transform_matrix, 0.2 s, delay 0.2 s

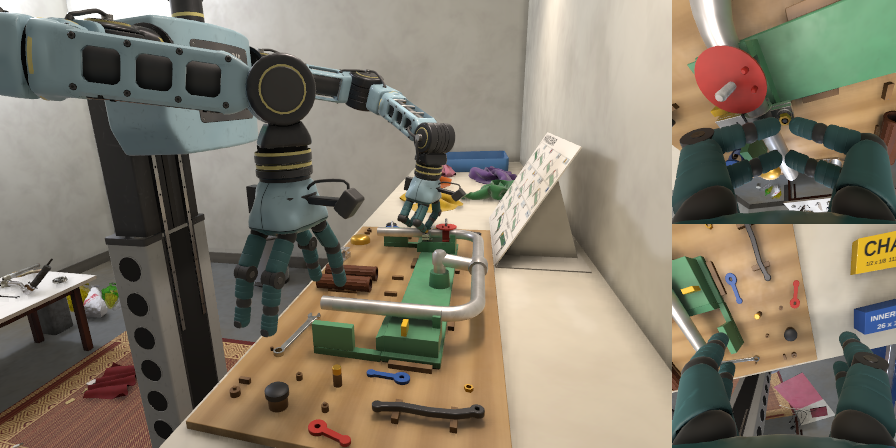R 397 -376 164, -1 0 -100, -26 -96 0, 112, tips 19 -66 131, 19 66 131, -19 66 131, -19 -66 131. L 467 177 75, -18 6 -98, -32 -95 0, 6, tips 19 12 110, 19 -11 109, -19 -9 108, -19 9 108. Base. Camera 584 -776 364, -31 91 -26, 95 30 -6
right matrix: 0.965 -0.263 -0.007 0.397 -0.263 -0.965 0.002 -0.376 -0.007 0.000 -1.000 0.164; gripper: 0.112; thumb: 0.019 -0.066 0.131; index: 0.019 0.066 0.131; middle: -0.019 0.066 0.131; ring: -0.019 -0.066 0.131
left matrix: 0.931 -0.317 -0.181 0.467 -0.311 -0.948 0.062 0.177 -0.191 -0.002 -0.982 0.075; gripper: 0.006; thumb: 0.019 0.012 0.110; index: 0.019 -0.011 0.109; middle: -0.019 -0.009 0.108; ring: -0.019 0.009 0.108
base: 0.000 0.000 0.000

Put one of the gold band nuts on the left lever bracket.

right matrix: 0.965 -0.263 -0.007 0.397 -0.263 -0.965 0.002 -0.376 -0.008 0.000 -1.000 0.164
left matrix: 0.731 0.676 -0.094 0.473 0.674 -0.736 -0.056 0.157 -0.107 -0.022 -0.994 0.074; gripper: 0.007; thumb: 0.019 0.013 0.110; index: 0.019 -0.012 0.109; middle: -0.019 -0.010 0.108; ring: -0.019 0.011 0.108
